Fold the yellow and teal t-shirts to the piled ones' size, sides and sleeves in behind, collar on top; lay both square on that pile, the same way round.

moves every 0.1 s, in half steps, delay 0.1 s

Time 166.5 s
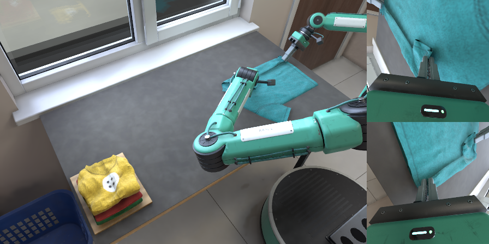C550 R629722536444574463437433460004e749674531 L583723490531574560471567432003e528677372

hold
hold
R502498498
hold
R504498497500500502500 L501498496502500500500
R505500495499500504500 L503500494506502499500
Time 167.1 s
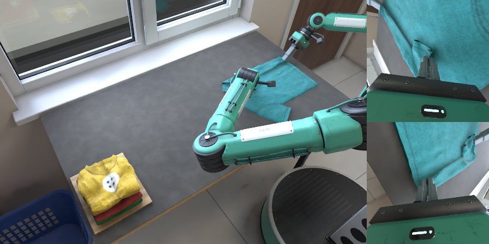C550 R629722536444574463438433460004e749674530 L583723490531574560470567432003e528677371

R505500493497500506500 L505502491508502501500
R505500491497500506500 L505502491508502501500
R505500493497500504500 L505500493506502499500
R505500493497500504516 L505498493506502499513
R501498496 L504498497504502499500
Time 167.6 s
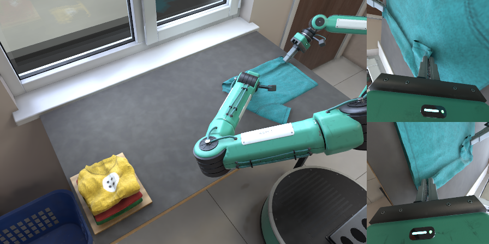C550 R630723535441570461441429462004e751676529 L584723488532570564469571437003e528678368

R497494496 L504496501
R496492497 L503494504
R497494496 L502494500
R506496501 L499496492
R515496508 L494498485
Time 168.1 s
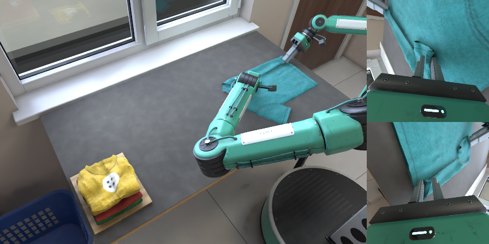C550 R629722534440570460442428462020e751676529 L585723488532569564469572438016e528678368

R522498511 L491500481
R522500511 L491500479
R519500510 L491500479
R519500510 L491498479
R522500511 L491498479
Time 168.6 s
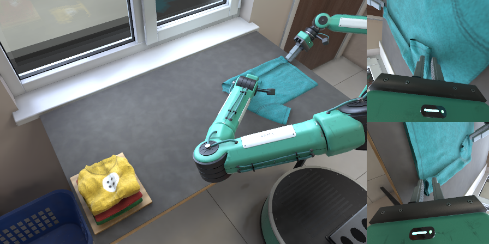C550 R634722537440570460442428462020e755675528 L582723483532569564469572438016e528676363

R522500513e510492499 L491498481
R520498512 L491500481
R519496508502500500520 L491498479498500500520
R519490493505500493500 L499490478491500505500
R517482480510500485500 L507480479483500508500
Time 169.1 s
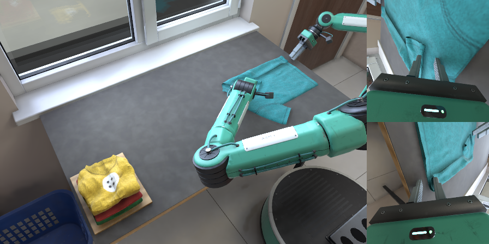C550 R640722540441570461441429461036e758674528 L580723478532570563469571437036e528673357

R515478474514500480500 L512476480479500511500
R514476472513500478500 L512476480479500511500
R516476472513500478500 L512476480477500511500
R517476474513500478500 L511476478477500511500
R517476474512500480500 L511474478479500511500
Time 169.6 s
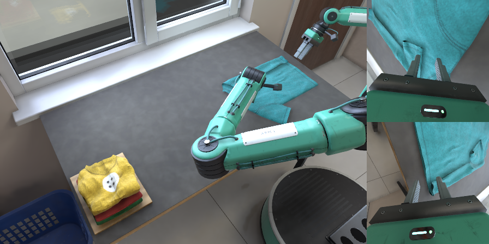C550 R644716534455584471429446454040e760667529 L582717473525584548462554425036e526670362

R514476472512498480500 L514474480479500511500
R514478470514498480500 L514476480477500511500
R514480472512500480500e483472512 L510478481479500511500
R510486483506500487500e487480508 L506486487487500508500e496484529
R505492493503500496500 Le498492512
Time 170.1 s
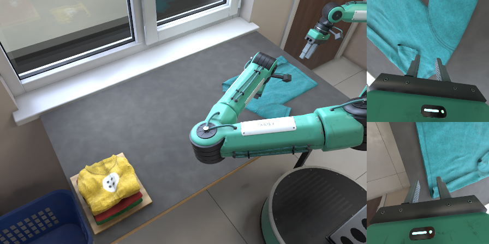C550 R648711527471594481422465449040e757660532 L585711468516594531458535416036e525667372

hold
hold
R502502488502500498500 L511500489498500500500
R507504473503500494500 L519504479494500503500
R511506460505500491500 L528508470491502505500
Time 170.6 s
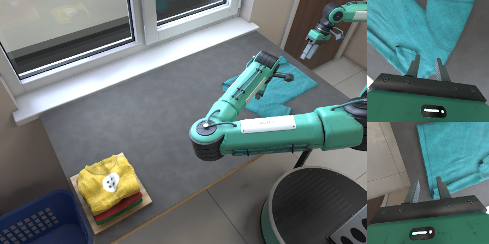C550 R649711525473595483421468448040e757659532 L587711466515595529458533415036e525665374

R512508456507500489500 L532508466489502506500
R514510454508498487500 L535510463489500506500
R516510450508498487500 L537510461489500508500
R517510447506500487500 L539510459487502508500
R515508448507500489500 L539510459487502506500
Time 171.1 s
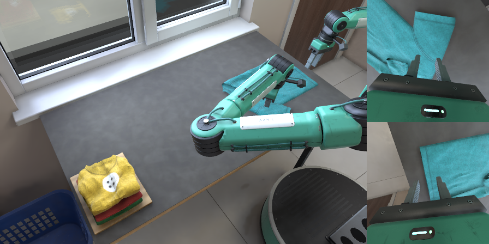C550 R652714513483598489418480446040e754659533 L595714457509598519455521413036e525667379

R514508452509500489500 L535510461489500506500
R514510456509500489500 L534510463489500506500
R513508460505500489500 L528508468489500506500
R510506466503500492500 L525506475492502503500
R506502481e486494504 L514502486496500503500
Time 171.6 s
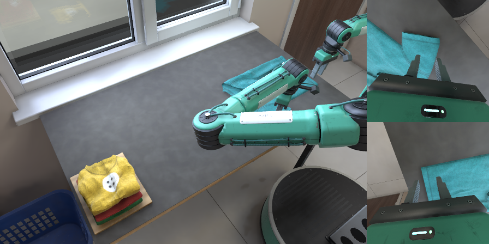C550 R656717502493600495417491445040e748660534 L604717448505600509454510412036e527670387

Re496492503
L502498498
hold
R502500498 L500500498
R502508498 L501508496
R501518496 L503518494
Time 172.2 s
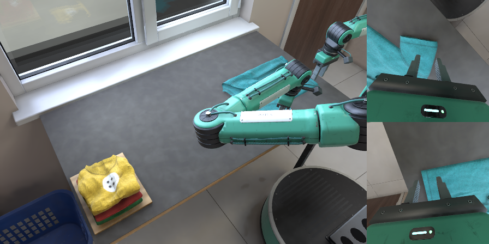C550 R656717500494600496417493445040e747659535 L605717447504600508454509412036e528671388

R499522494 L503524494
R499522494 L501524494
R499520496 L501524494
R499520496 L503524494
R500516498 L501518496
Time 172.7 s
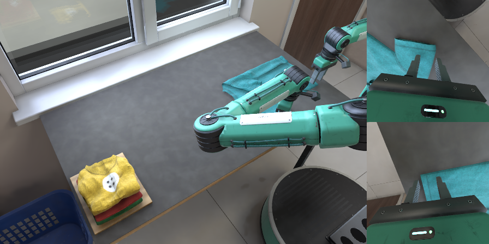C550 R656723499494600496417493445040e746662534 L606723445504600508454509412036e528674386

R502512498 L500512498
R502508498 L500508500
R502508498 L502508498
R502508500 L502508498
R502508500 L502508498
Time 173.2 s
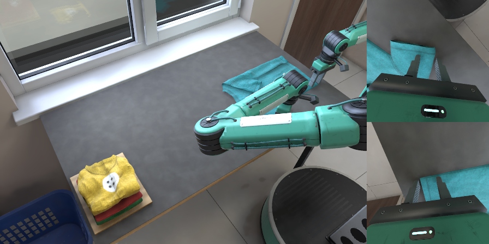C550 R656727499494600496417493445040e746664534 L606727445504600508454509412036e529676385

hold
L500506500
hold
hold
R498502498502500498496 L502506500496500501497
R496504497503500496491 L502506502494500503494
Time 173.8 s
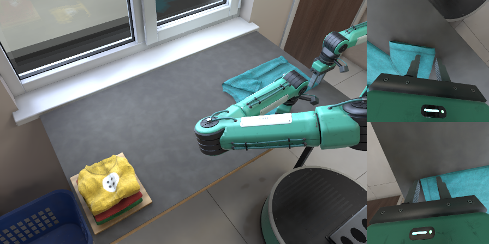C550 R656727499494600496417493445040e746665534 L606728445504600507454508412036e529676385

R495504495
R493502495498500500492 L503504506502502500496
R493502495 L505504505
R495502495498500502497 L503504504502500500494
R495502495 L505504505
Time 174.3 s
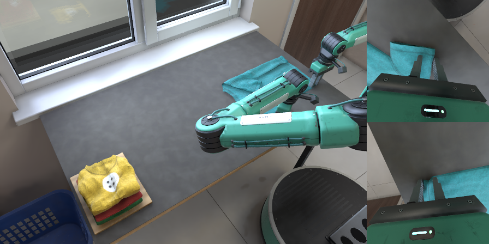C550 R655728499496600497416495446023e743665534 L606728445503600505453506412027e530676388

R497502496498500502497 L503504504502500498497
R496502497498500502500 L503504504
R497502496499500504496 L503504504504500497496
R495502495 L505504505
R495502495497500504493 L503504504504498497494
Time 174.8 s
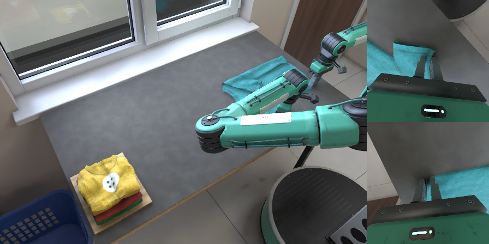C550 R654728498493600496416492446013e744666534 L607728447504600507453508412013e530677387

R493502493491500511493 L505504507511498494494
R493502495490500515500 L505504507517500492500
R495502495491500511500 L505502505513500494500
hold
R498504498498498502500 L503504504
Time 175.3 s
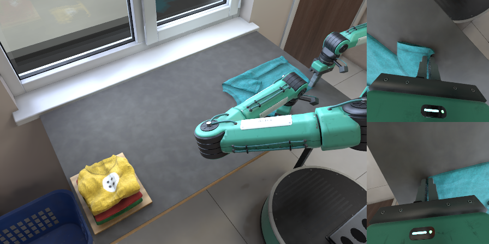C550 R653727497485598490417482446004e748667533 L607728448508598516454518413005e529677383

hold
hold
R498494498491506509500 L501492506511498492500
R496484501484512518500 L497482510520496485500
R498482502482518518500 L495478509520492483495
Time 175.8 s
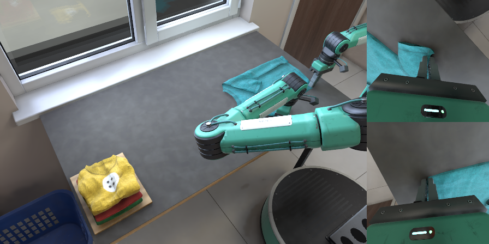C550 R652727497482598488417478448004e750667532 L607727449510598519455521413005e529677381

R499486504484524514500 L495480509516488486500
R497492504483526510500 L493484511514488484500
R495492507481526511500 L491486511512488482500
R497492504481524511500 L491484511510488483500
R497492504481524509500 L495484511510488483500
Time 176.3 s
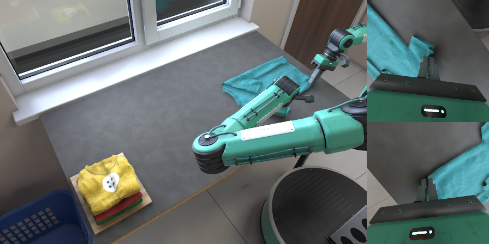C550 R651724498467592478413461471004e761668529 L605723452522591534468540414003e527674367

R497492506481524509500 L493484511510488483500
R497492506479524509500 L491484511508488481500
R497492504479522507500 L493484511507490479500
R497492504479522507500 L493484511507490479500
R497492506480524501500 L492484513501486480500
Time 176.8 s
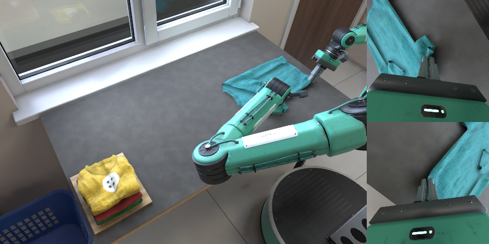C550 R650722500454584470412452499004e768669525 L603719455533584544485550415003e527672358

R497492506479528495500 L490480515493482481500
R495492507479528493500 L490480517489480479500
R495492507481528494500e500494502 L490480517489482479500
R497492504481528492500 L490480517489482481500
R497490506479526493500 L490480517487482481500e495492511
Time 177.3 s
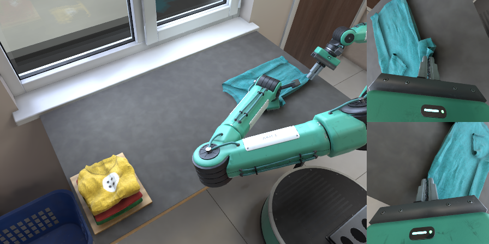C550 R649721502449579466415457530004e770669525 L601714459541579546508547412003e527670356

R495492507479526493500 L490480517485482480500
R495492507479528493500 L490480517485482480500
R495492505479526491500 L490480517485482480500
R497492506479526491500 L490480515485482482500
R497492506479526493500 L490480515485482482500
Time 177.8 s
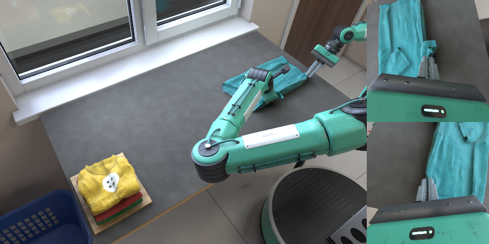C550 R647719504446576464423472557004e770668525 L598709464548576543530531410003e526669359

R497492506479526493500 L490478517485482482500
R495492507479526491500 L490480517483484480500
R495492505479526491500 L490480517483484480500
R495492505479526491500 L490480517484484482500
R497492506477524491500 L490482517482484482500
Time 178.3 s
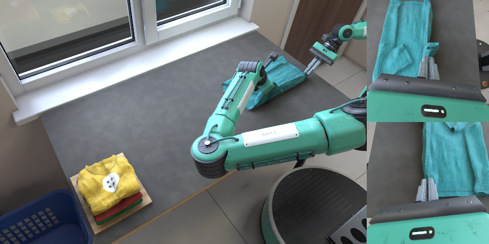C550 R646717506443573463438492578004e770669525 L595704469555573540548511413003e526668362

R495496507477526491500 L490494515480484484500
R495502509478526489500 L490508515478484487500
R495504509480526486500 L490516515478486487500
R495504509480526486500e491496505 L488516518476486487500
R497504508478526487500e491494505 L488516518476484487500
